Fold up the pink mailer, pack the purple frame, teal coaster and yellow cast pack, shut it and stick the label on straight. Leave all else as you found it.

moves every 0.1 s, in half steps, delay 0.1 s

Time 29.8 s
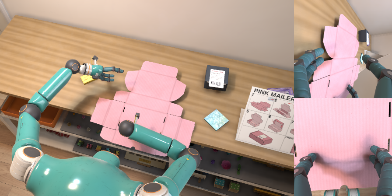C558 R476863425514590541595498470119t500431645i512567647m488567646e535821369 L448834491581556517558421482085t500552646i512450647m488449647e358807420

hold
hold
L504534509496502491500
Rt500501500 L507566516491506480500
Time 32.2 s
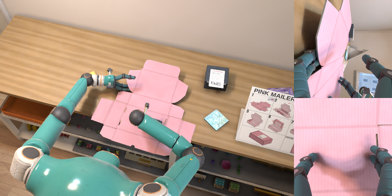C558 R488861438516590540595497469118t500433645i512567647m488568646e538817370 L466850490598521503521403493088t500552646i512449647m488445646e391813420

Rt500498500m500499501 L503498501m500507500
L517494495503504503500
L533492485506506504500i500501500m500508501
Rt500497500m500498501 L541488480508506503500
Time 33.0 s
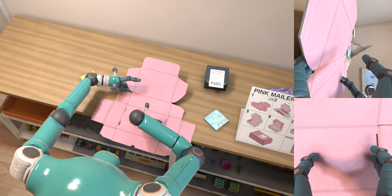C558 R488861438515590540595498469117t500433646i512567647m488568646e538817369 L473847484597526500525406475088t500552646i512448646m488446646e385819417

Rt500495499 L500474461544516496500e456524484
L497476460545516498500
Rt500495498 L497480458545516498500m500509501
L496486456545516498500
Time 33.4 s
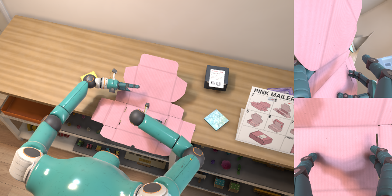C558 R488861438515590540595498469118t500432646i512567647m488568646e538817370 L472842475597525497519420443085t500552646i512448647m488451647e376825413

L494490457545518498500
L491494456546520500500
L491496456545522498500i500504501m500505500
L490502457545524498500m500504500
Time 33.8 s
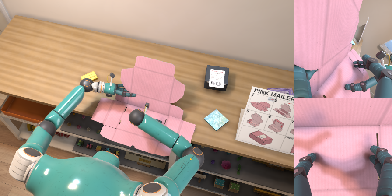C558 R488861438516590540595497469120t500431645i512567647m488568646e538817370 L469841466596526494510444418085t500552646i512447646m488453647e369829408

Rt500497499 L489508459546526500500i500505501m500503500
L485512461546528500500m500502500
Rt500498500m500497502 L486514463545530498500i500505501m500501500
L485518465543530499500
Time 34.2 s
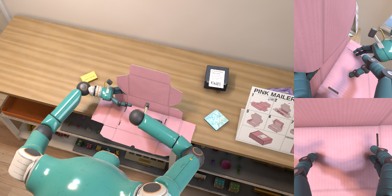C558 R488861438516590540595497469120t500430645i512567647m488568646e538817370 L464843458595527486493475404085t500552646i512449647m488452647e366831405

Rm500496502 L484520468539528498500i500504500m500501499
Rm500496501 L482522469529526500500m500501499
Rt500499500 L482528469517524504500
L484530468508518503500i500501500
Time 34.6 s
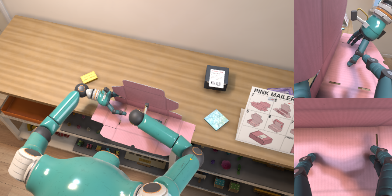C558 R488861438516590540595497469120t500430645i512567647m488568647e538817370 L460847451592529475474499404085t500552646i512452647m488449646e365832404

L484530468501510502500i500499500
Rt500501500 L485534465i500499500
L487540466i500501500m500510501
Rm500496501 L490534476495502504500m500514502
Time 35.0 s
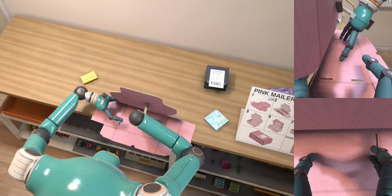C558 R488861438516590541595497469120t500430645i512567647m488568646e538817370 L457852445591530470468502405091t500552646i512447646m488440645e363834400

R501522497 L495520493494502507500m500516502
L500500530501500522500i500504501m500518503
Rt500501501 L500488565505500537500m500518502
Rm500495502 L489498590509500546500i500501500m500516501
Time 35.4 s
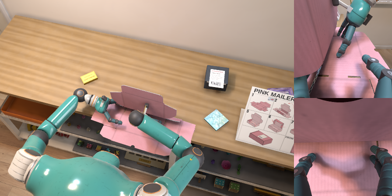C558 R488861438516590541595497469120t500430645i512567647m488568646e538817370 L457853448587539470467502406086t500552646i512450647m488448647e364829407

R501522497493500499500 L476518594513498549500i500499500
R502522499487500501500t500502501 L462526572517498554500m500505500e514428553
R502522499482500504500m500495502 L452524541520500555500m500501500
R503522501480500504500m500494502 L458508503515500539500m500498500
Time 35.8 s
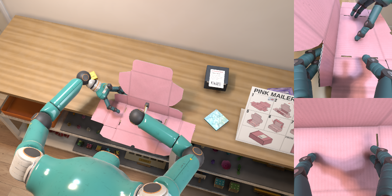C558 R488861438514592536595497469120t500430645i512567647m488568646e537816371 L450857464566571477467500406081t500552646i512450647m488459647e367814419

R503522501479500507500 L469494470508498523500m500494500
R503522501479502507500 L482488453m500491500
R503522501481502506500t500503501 L494484448
R503522501481502506500 L510484448i500503500m500495500
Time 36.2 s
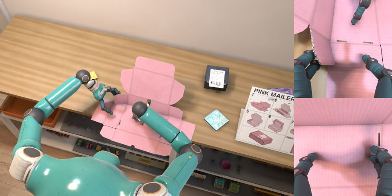C558 R488861439509597523595498470120t500431645i512567647m488568647e535815373 L444856458554582482468500405085t500552646i512447647m488453647e358814416

R503522501481502506500 L524484450i500504500
R503522501481502506500m500493502 L538490457
R502522499483502505500 L544494465i500504500
R502522499489502505500 L530498483m500499499
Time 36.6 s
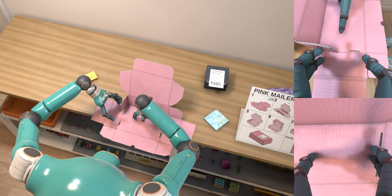C558 R488862440503600509595499470120t500431645i512567647m488568647e533813376 L451853446554582482468500405085t500552646i512449647m488450647e359815415

L511500495
Rt500504501m500492502
hold
hold
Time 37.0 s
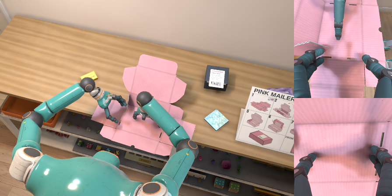C558 R488862440502600507595500470120t500431645i512567647m488569646e532813377 L452852446555582482468500405085t500552646i512450647m488449646e359815416

hold
Rm500491502 L501504502
L502506504i500499500
hold
hold
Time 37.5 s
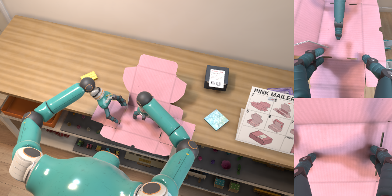C558 R488862440502600507595500470120t500431645i512567647m488569646e532813377 L452853446555582481468500405085t500552646i512450647m488449646e360816416

R500520496t500505501m500490503
Li500499500
Rt500505502 L483488492508496499500
L451464478521488493500i500499500
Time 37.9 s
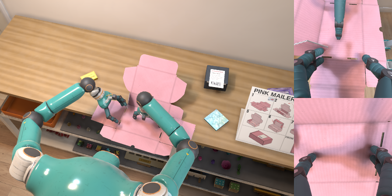C558 R488862440502600507595500470120t500431645i512567647m488569646e532813377 L451852445555582484469503405086t500552646i512450647m488449646e357816415

Rm500489503 L450462452533492490500i500499500
Rm500489504 L481484421539506494500
Rt500506502 L510506404540518496500
L524516400539524498500
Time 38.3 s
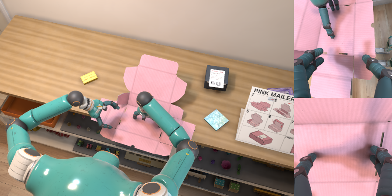C558 R488862440502600507595500470120t500431646i512567647m488569646e532813377 L445848430560580506467531411086t500552646i512449647m488449646e341817405

Rm500488503 L527526412534522498500
Rt500506501 L522542431528518499500
L516560456519512498500
Rm500488503 L509570485508506499500
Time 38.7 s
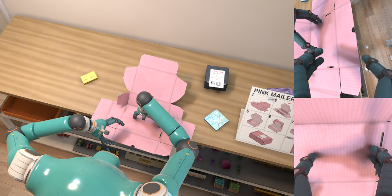C558 R488862440503600507595500470120t500431645i512567647m488568647e532813377 L450856415562577515457549425086t500552646i512449647m488449646e341825398

L507564510
L510542528
Rm500487503 L511514535
L512494532
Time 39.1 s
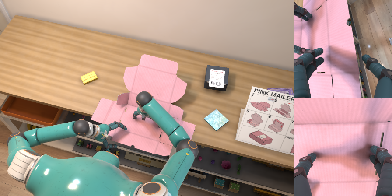C558 R488862440503600507595499470120t500431645i512567647m488568647e532813377 L452865420563577515456550425086t500552646i512449647m488449646e343828397

L508476523496498502500
Rt500507502 L501464513492496501500
L498458514486488498500
Rm500486503 L497458523477478497500t500497500e504482520
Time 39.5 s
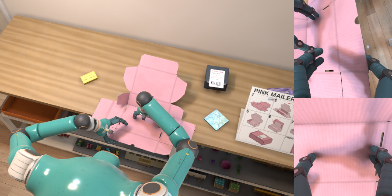C558 R488862440503600507595500470120t500431645i512567647m488568647e532813377 L452859422562577513459545421089t500555645i512449647m488449646e344825400

L497460534471474498500
L501466541471474498500t500494500
R500520496498500501500t500508502 L502472545472474497500t500493500
L505476546479478498500t500492500
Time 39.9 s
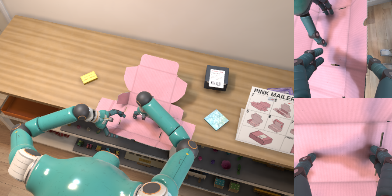C558 R488862440503600507595499469120t500431645i512567647m488568647e532813377 L452852429561579508477528407090t500556645i512449647m488449646e347822405

Rm500486503 L510480548487486499500t500492501
Rt500508503 L513486549t500492501
L515494550t500492501
Rt500509503 L515502550t500492501
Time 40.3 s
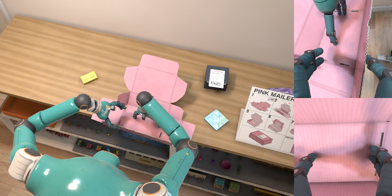C558 R488862440503600507595500469120t500431646i512567647m488568647e532813377 L455849439561579507482522404088t500554645i512449647m488449646e352820409

L515512550t500492501
Rt500509502 L515520548502498499500
L512528543
L512536536t500494500
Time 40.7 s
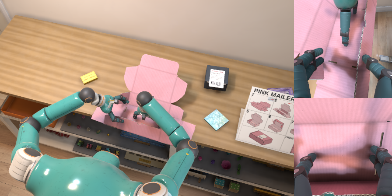C558 R488862440503600507595500469119t500431646i512567647m488568646e532813377 L458852448561579507483522404085t500551646i512449647m488449646e357820411

Rt500509502 L508530527
Rt500509502 L504522518
Rm500485503 L491510495502500504500
L474488461500502509500t500489501
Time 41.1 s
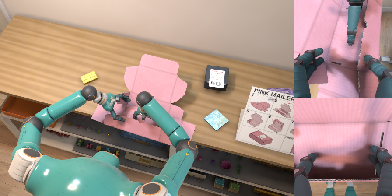C558 R488862440503600507595500469119t500431646i512567647m488568646e532813377 L457853448560580504481519404084t500550645i512449647m488449646e358820412

L457486442491504510500t500492501
L442508443481506506500
L432534460474502505500t500499500
L428544481471498504500t500502500
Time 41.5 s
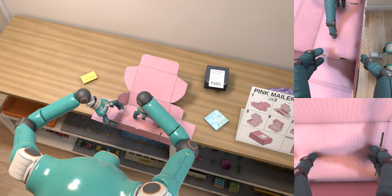C558 R488862440502600507595500469119t500432646i512567647m488568646e532813377 L444856437556582491479503402079t500545646i512449647m488449646e348820408

L429538503474496505500t500506500
L428528521476492506500
L450516535481488506500t500505499
L485502546483484505500
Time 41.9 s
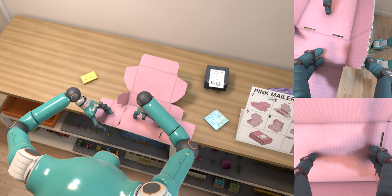C558 R488862440503600507595500469119t500432646i512567647m488567646e532813377 L432860440555581482485489402084t500551646i512449647m488450646e342818405

Rt500509501 L515498544485482506500
L538496536489486505500
L547494527m500495501
Rt500508502m500485504 L552490523t500499501
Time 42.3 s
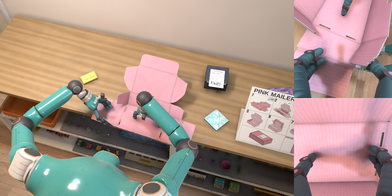C558 R488862440503600507595500469118t500432645i512567647m488568646e532813377 L438859448554582480494480402087t500553645i512449647m488450647e351817411

L554486518508510499500m500498500
L555484511519526494500m500501500
L554486503523534492500
Rt500508503 L553488496521532493500
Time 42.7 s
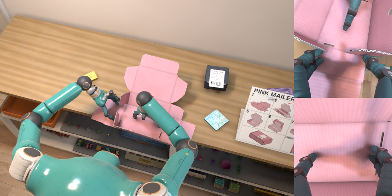C558 R488862440503600507595499469118t500432645i512567647m488568647e532813377 L449856450554582480477492403087t500553646i512449647m488448647e361816416

L524488500517518488500t500498500
L473488514509498476500
L434490525501486467500
Rm500485503 L421490528497482464500
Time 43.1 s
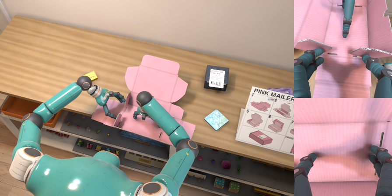C558 R488862440503600507595500469118t500432646i512567647m488567647e532813377 L446853453566573485474503403086t500551646i512449647m488449647e354819411

L440492522499486472500t500501500
L471498513
Rt500507502 L495500504499498498500
hold
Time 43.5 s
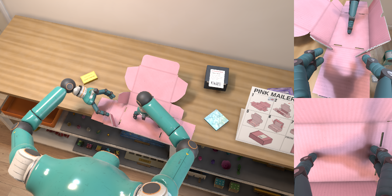C558 R488862440503600507595500469118t500432646i512567647m488567647e532813377 L439851456576564489481506402086t500552646i512449647m488449647e347821406

hold
L519512529500492489500t500499500i500501500
L539524555501484478500t500492500i500506500m500505500
R500522496m500486503 L550528559500484476500t500483499i500513500m500512500
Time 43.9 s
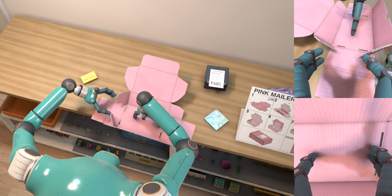C558 R488862440503600507595500469118t500432646i512567647m488567647e532813377 L443853461581558494487507401083t500550646i512450647m488450647e352825406

L550524550500486480500t500475497i500520499m500519499
L550520530501490488500m500516499
Rt500507501 L549520511t500512500i500492500m500493500
L549518502
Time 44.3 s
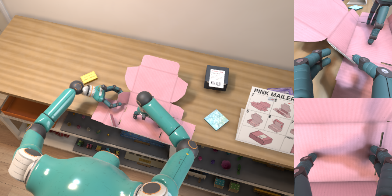C558 R488862440503600507595500469118t500432646i512567647m488567647e532813377 L454857468587550499495508400048t500531644i512466646m488465646e362829407

L548516501e530500509
L544514496
L536510493
L534506487
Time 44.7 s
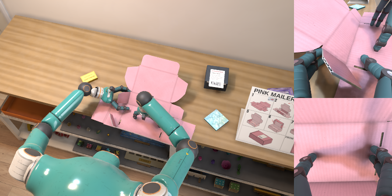C558 R488862440503600507595499469118t500432645i512567647m488567647e532813377 L463861468587550500495508400079t500548645i512452646m488453647e368829408

Rt500507502 L530502483502500499500
L517500475506500499500
L502498469510498502500
L494498466508498503500
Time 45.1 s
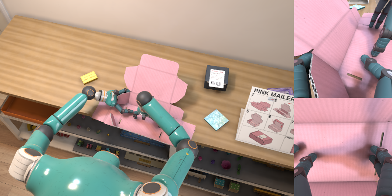C558 R488862440503600507595499468118t500432645i512567647m488567647e532813377 L466860462587550503497512401080t500549645i512451646m488452647e366832405

L492500466507498501500i500503501
L492500466507498501500
L493502468507498501500i500504501
L496510480505500502500
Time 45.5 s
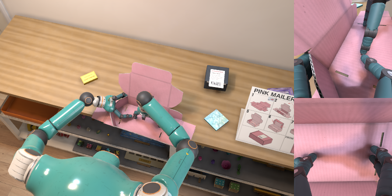C558 R488862440503600507595499469118t500432645i512567647m488567647e532813377 L464860455586551508499518402081t500549645i512450647m488451647e360834400

Rm500486502 L498520490i500505500m500502500
Rt500506503 L499528494i500506500
L502530495i500507500m500504500
Rm500487503 L502526495i500504500m500502500
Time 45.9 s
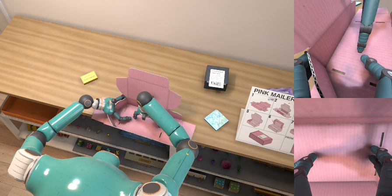C558 R488862440502600507595500469118t500432646i512567647m488567646e532813376 L464862455586550508498519402082t500548645i512450646m488449647e360834399

Rt500506502 L502526495501498502500t500495501i500506501m500505501
Lt500490501i500510501m500510501
Lt500487500i500513500m500513500
Rt500505501m500487504 Lt500486500i500515501m500515500
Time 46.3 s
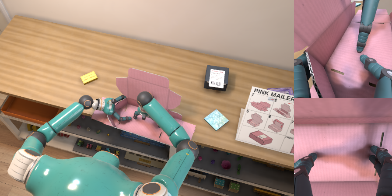C558 R488862440502600507595500469118t500432646i512567647m488567646e532813376 L464862454586550508499518402075t500542645i512449646m488449647e360835399

R498516496t500506500i500496500m500488502 Li500514500m500514500
R498486496t500512499i500488500m500485501 Lt500497500i500509501m500509500
R498452496i500488500m500487500 Lt500503500i500506500m500506500
R501422502t500508499i500488500m500490499e509462516 Lt500506501i500504501m500504500
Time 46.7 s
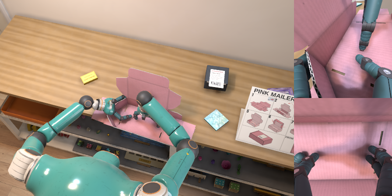C558 R488855439503600507595500469095t500443646i512556647m488554647e533812377 L464862455586550509499518402069t500537645i512451646m488451647e360835399

R503416501500498500500t500504500i500488500m500490500e511456515 Lt500507501i500503501m500502500
R514424496503484501500t500504500i500488500m500488500e523462503 Lt500508501i500502501m500501500
R528434490508466503500t500506500i500489500m500495500e547458488 Lt500509500i500502500
R545456487512448508500t500508500i500495500m500495500e571460469 Lt500510501i500501500m500501500
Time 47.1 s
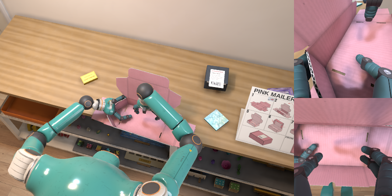C558 R491840438501599511598501482080t500447646i512545647m488544647e539802378 L464862455586550509499519402070t500537645i512450646m488450647e360835399

R554480483513436510500t500509500i500496500e576478449
R559492480515430509500t500502500i500496500m500496500 Lt500510501m500500501
R560494482517428508500t500513499i500486498m500487498 Lt500511501
R562498482515428509500t500503500i500499500m500499500
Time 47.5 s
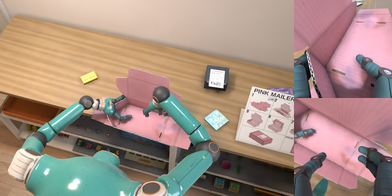C558 R505836434485597519591506540060t500458645i512535646m488536646e555799366 L464862455586550509499518402071t500538645i512450646m488450647e360835399

R560498482516428511500t500503500i500503500
R561498484516428511500e537506444 Li500501500m500500499
R561496484517428508500m500503500e527506453
R561496484517428508500
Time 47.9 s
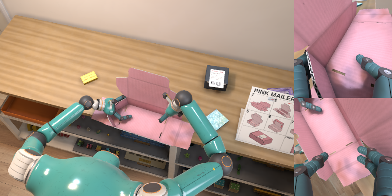C558 R516835431469593519562505578064t500458646i512540646m488540647e563799353 L464862455586550509499518402071t500538645i512449646m488450647e360835399

R557496486517432508500
R533500490509458505500
R510502498503486501500
hold
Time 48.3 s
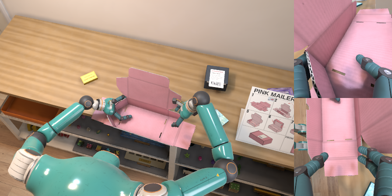C558 R523834428460591514534500594065t500458646i512541646m488541647e566799349 L464862455586550509499518402071t500538645i512449646m488449646e360835399

hold
hold
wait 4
R523540488502500510500
R546578475506500519500
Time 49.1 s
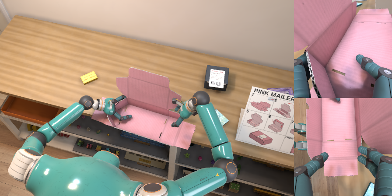C558 R524835429460590515534500594065t500458646i512541646m488541647e566800347 L464862455586550509499518402071t500538645i512449646m488449646e360835399

R557588479507500521500
R552574499508500518500
R537552534505500511500
R517526563502502504500
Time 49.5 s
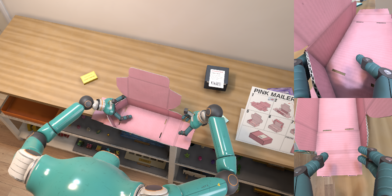C558 R535852426447583519534500594065t500458646i512541646m488541647e565808342 L464862455586550509499518402071t500538645i512449646m488449646e360835399

R476512559
R445512533
R443510495500500500500
R459506466
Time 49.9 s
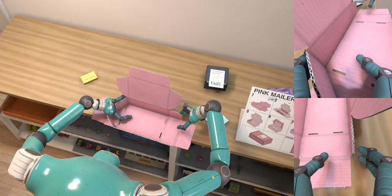C558 R528855436446582519534500594065t500458646i512541646m488541647e560811349 L464862455586550509499518402072t500538645i512449646m488449646e360835399

R469504455
R468502457
R460502463
R452504471i500497500
